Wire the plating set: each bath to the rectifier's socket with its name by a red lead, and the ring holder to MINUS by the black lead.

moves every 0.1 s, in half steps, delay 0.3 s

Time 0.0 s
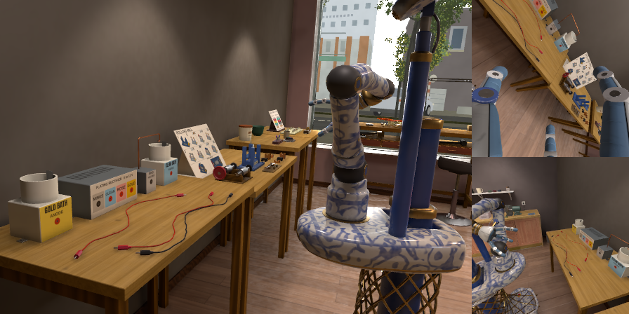C511 R589534618426554541517456588142t500418647i571541647m429541647e582496531

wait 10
R498500501t500506500i495497500m505497500
Rt500512500i490494500m510494500
R498502501t500511500i490494500m510494500
Rt500509499i491495499m509495499
Rt500506500i491495500m509495500
Rt500505500i490495500m510495500
Rt500506500i490494500m510494500
Rt500507500i490494500m510494500
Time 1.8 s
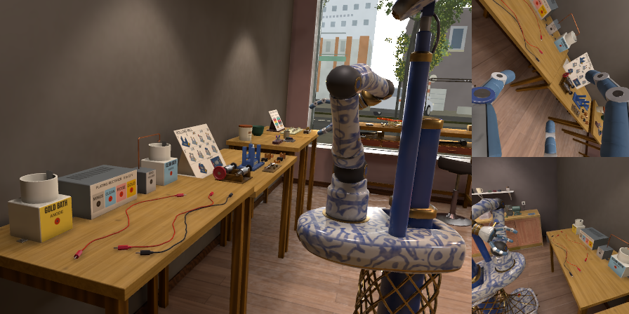C511 R589534618426554541517456588120t500431647i559534647m441534647e582496531

Rt500508500i490494500m510494500
Rt500508500i490494498m510494498 B503500500
Rt500508500i490494494m510494494 B509502500
Rt500508500i490494490m510494490 B518503500
Rt500508500i489494488m511494488 B526505500
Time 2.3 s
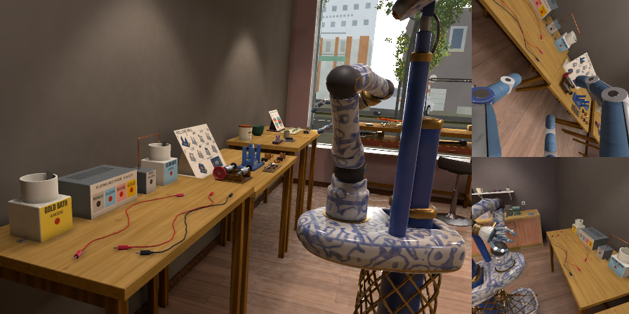C511 R589534618426554541517456588091t500442647i544526647m456526647e582496531

Rt500511495i490494492m510494492 B533506500
Rt500512491i490494496m510494496 B539507500
Rt500511489i491495499m509495499 B545508499
Rt500512490i495497499m505497499 B549509499
Rt500510494i496498499m504498499 B550509499
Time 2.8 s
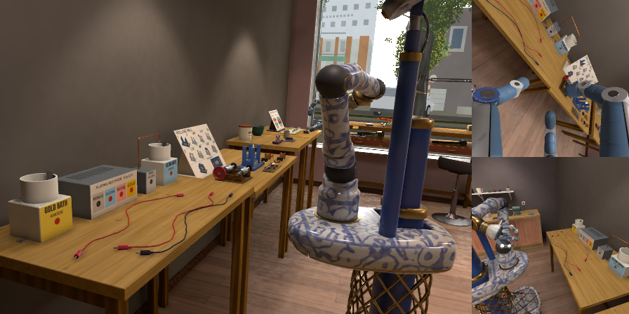C511 R579534616426554541517456588055t500455646i527516634m473516634e572496529

Rt500508498 B550509500
Rt500505500i498499500m502499500 B548508500
Rt500504500 B545508500
Ri501500500m499500500 B540507500
Rt500504498i497498498m503498498 B535506500
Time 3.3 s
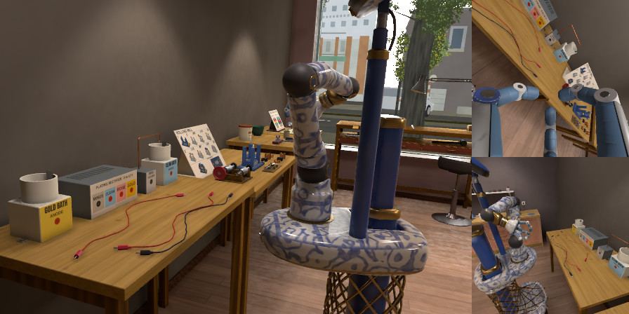C511 R554534613426554541518456588030t500473633i518511632m482511632e547497525

Rt500503500i499500500m501500500 B528505500
Rt500502499i497498499m503498499 B520504500
Rt500500501i501501501m499501501 B511502500
Rt500500501
hold
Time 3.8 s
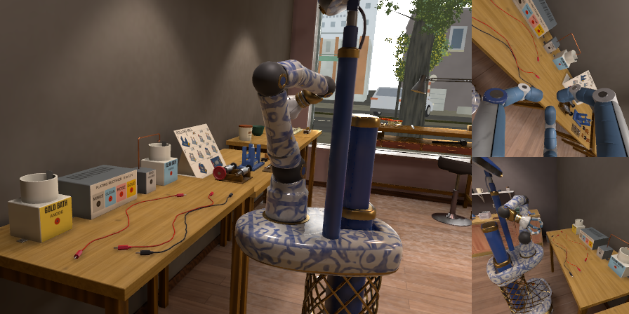C511 R534534609427554541518456588023t500479632i516509632m484509632e527497522

Rt500501500
hold
hold
hold
hold
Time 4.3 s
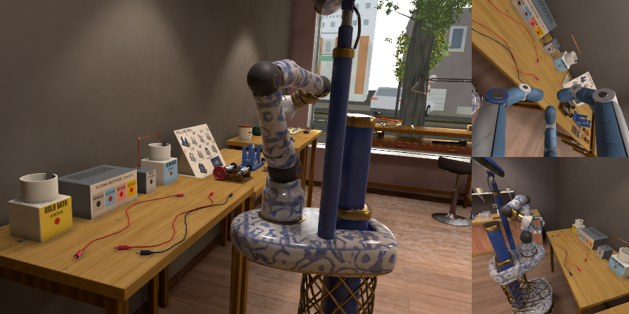C511 R531534609426554541518456588024t500480633i517510632m483510632e524497522

R500506500e500506500
R500518500e500518500
R500530500e500532500
R500542500e500540500
R500552500e502542499
R500550500e502542499
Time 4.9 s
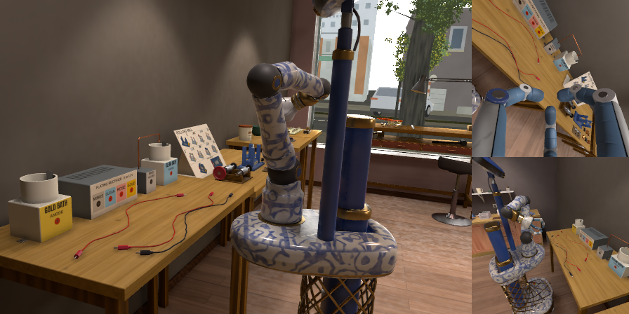C511 R531537609426554541518456588024t500480633i517510632m483510632e524498522

R500544500e500542500
R500540500e500542500
R500542500e500542500
R500542500e500542500
R500542500e500544500
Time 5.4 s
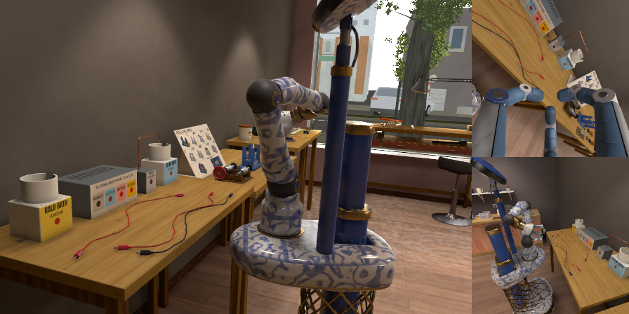C511 R531549609426554541518456588024t500480633i517510632m483510632e524509522

R500540500e500544500
R500542500e500544500
R500542500e500544500
R500544500e500544500
R500542500e500544500
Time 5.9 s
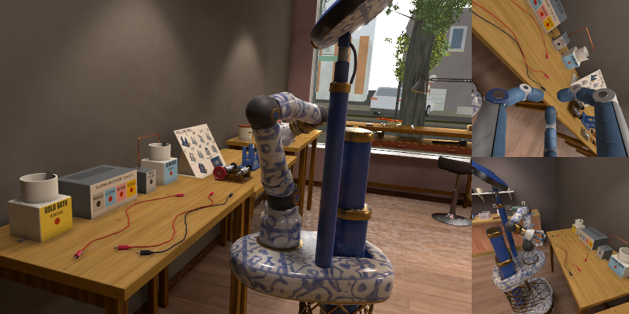C511 R531560609426554541518456588024t500480633i517510632m483510632e524520522

R500536500e498544501
R500522500e498536501
Re500520500
hold
hold
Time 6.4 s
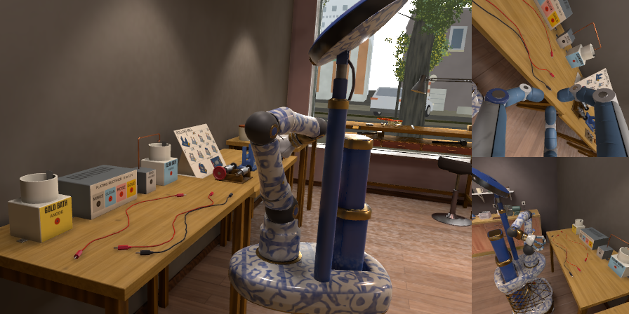C511 R531570609426554541518456588024t500480633i517510632m483510632e524531522

hold
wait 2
R499502503499498498500
R496500506497494497500
R493500511494490496500e525486510
R489498517493484492500e537482514
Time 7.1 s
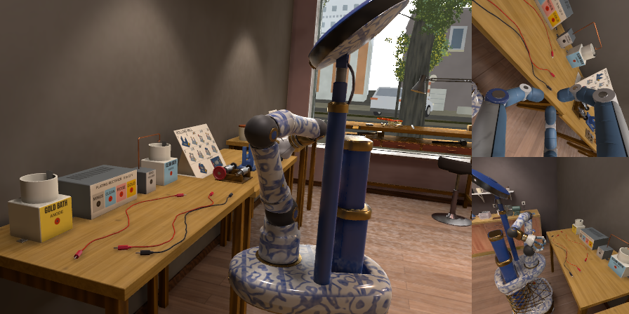C511 R531571609426554541518456588024t500480633i517510632m483510632e524534522

R484498521492476490500e547478523
R476498528491472486500e555474535
R465500534490466484500e559470547
R452502539489460483500e560470561
R437506542491456480500e555472576
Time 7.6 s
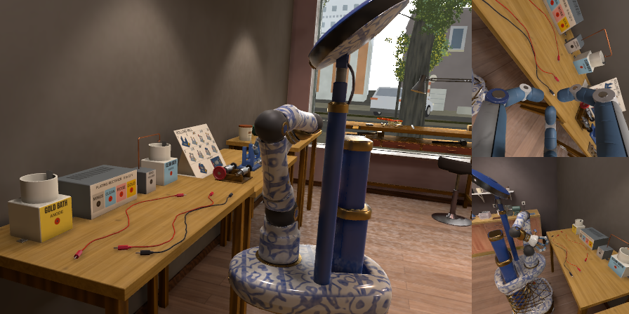C511 R528571612425561527501461592024t500480633i517510632m483510632e531530525

R418508543494452479500e547476587
R395510540497446480500e534480600
R372514534500442481500e514488610
R348520521504440482500e493496615
R328526501507438485500
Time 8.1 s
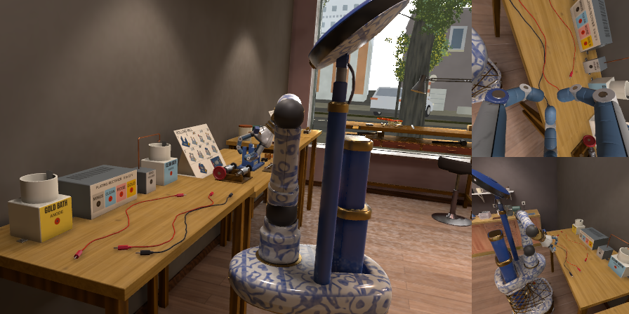C511 R512572622434575493459473587024t500480633i517510632m483510632e546522543

R313532476509436488500
R298538448507436491500
R294542417509438495500e401532578
R296546384508440499500e385540552
R306550353507444502500e377546530
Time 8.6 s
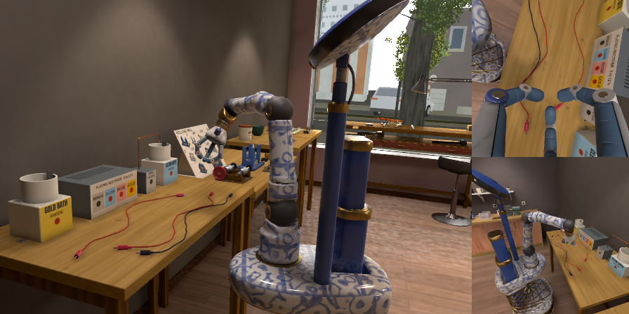C511 R471579622460585465416481550024t500480633i517510632m483510632e542522573

R325552334504448505500e377552508
R345554314503450508500e380558486
R369554303501456508500
R396552301499460509500
R420550308496466508500
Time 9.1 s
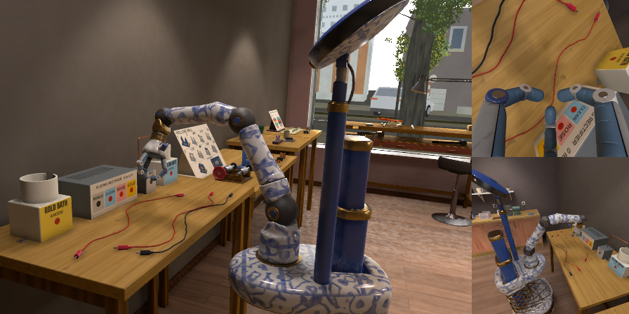C511 R422592587483588455402482500024t500480633i517510632m483510633e511534586

R444548321496470508500
R462542337496474506500
R476536362496480506500
R485530388497486503500e469536460
R493522417497490503500
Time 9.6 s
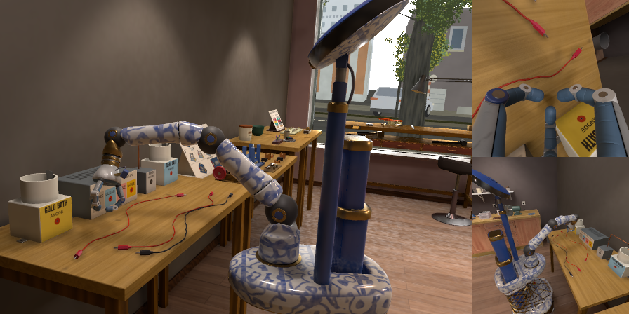C511 R400606538495587451408477468024t500480633i517510632m483510633e486550573

R498514448496492501500
R499506475
hold
hold
hold
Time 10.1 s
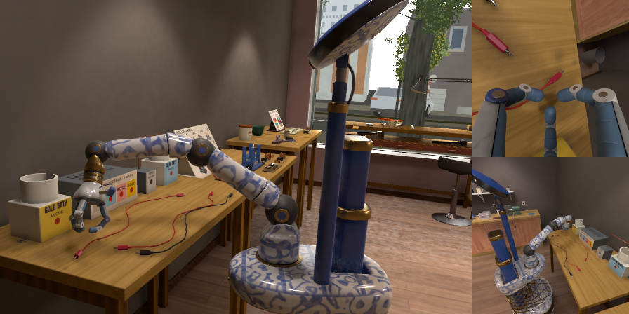C511 R397612515500586448413475458024t500480633i517510632m483510633e477559563

R500500500
R500506494
R500520481
R500534470501498502500
R500544464501496502500
R500544470
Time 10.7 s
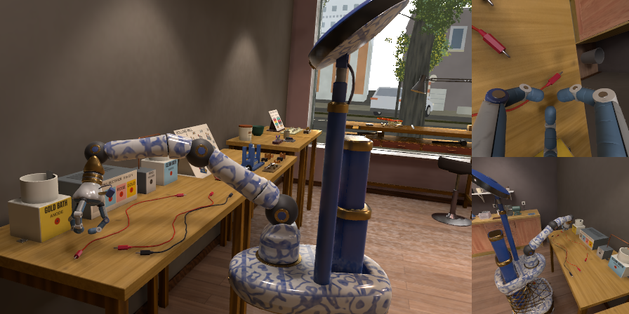C511 R397613514499586448413474459024t500480633i517510632m483510633e477559562

R498542484
R500530494
R500518500
R500514500
Rt500498501m499499500
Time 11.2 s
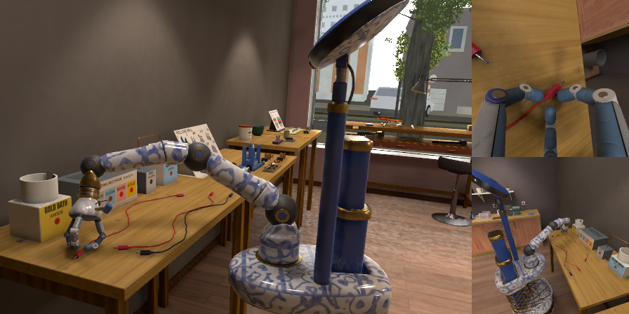C511 R397623507500586448414474457024t500480633i517510632m483510633e475562560

hold
Rt500497502m498498501
Rt500496503
Rt500503502i496497500m502497501
Rm503497501
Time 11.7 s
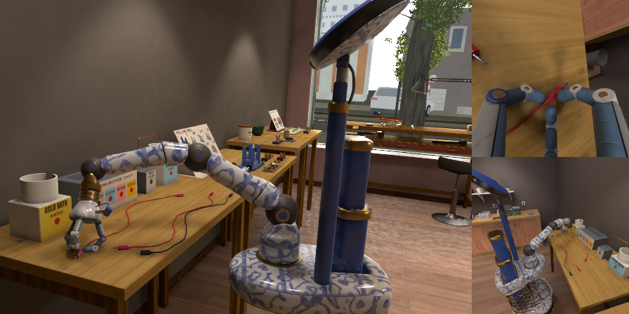C511 R397624507500586449413475457022t500482631i517510632m484511632e475562560

Rt500504501i496497500m503497501
Rt500504500i499500500m503497500
Rt500504500m504497500
Rt500504500m504497500
Rt500500499i496498498m502498498
Rt500500499i495497498m502498497
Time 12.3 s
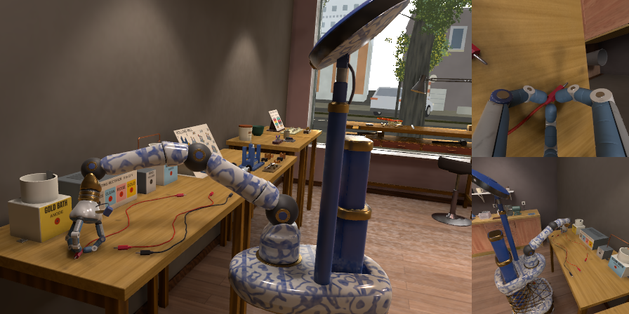C511 R397624507500586449413474457015t500486632i515508632m487508632e475562560

hold
Ri496498499
Rt500501499i497499500
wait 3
R497506499
R497502499
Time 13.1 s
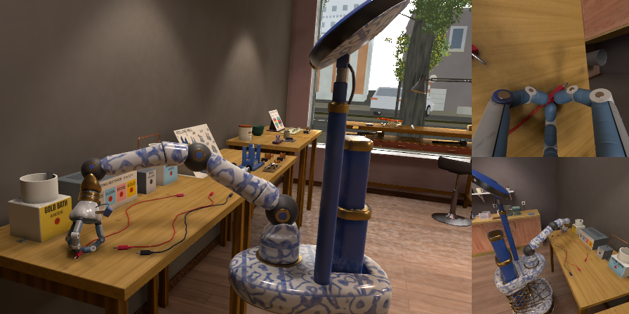C511 R397624507500586449414474457010t500488631i513507630m490506631e475562560

R497490499498504501500i499499501m501498499
R500470500494510500500
R501450502487518500500t500502499i497499499m502498499
R501440502484526502500t500503499i496498498m503498499
R501450502485524501500t500502499i497499499m502499499
R500468500490514502500t500502500m503498499
R498488501t500503499i498499500m504497498
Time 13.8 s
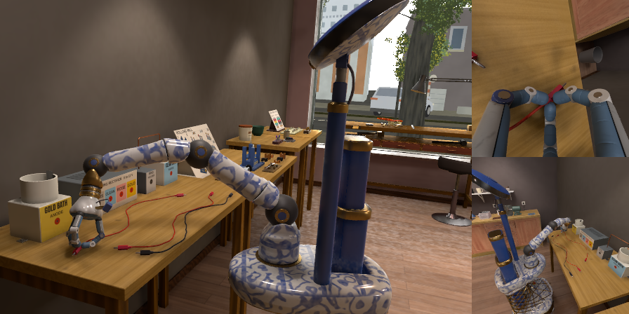C511 R396619507496583445411472464008t500488631i512506631m490505631e477559562

R498496501498502501500t500504499i497498499m505497497
Rt500503499i499499500m503498498
Rt500504498i498499499m505497497
Rt500504498i498499499m506495496
R502498506500502500500i497499499
